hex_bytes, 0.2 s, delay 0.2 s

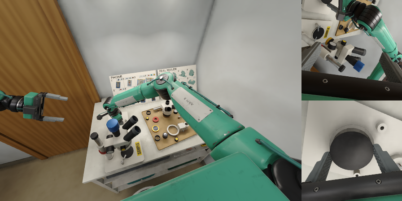R -247 646 443, 0 100 0, -73 0 68, 77. L -434 370 334, 83 50 23, 39 -83 39, 110. Base. Camera 696, 0 68 73, 100 0 0

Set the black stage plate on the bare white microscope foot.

80480B8618227E4802666800800800800800800000800800800
